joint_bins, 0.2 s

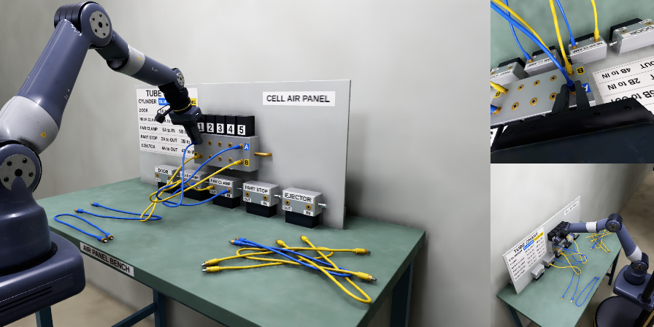R joints -15 44 60 -8 49 17, 695 149 228, 47 2 -88, -4 100 0, 15. Torso joints 548. Base. Camera -147 -756 390, 76 62 -20, 63 -77 -1

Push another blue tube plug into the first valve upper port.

128 126 128 128 130 128 66 128 128 128 128
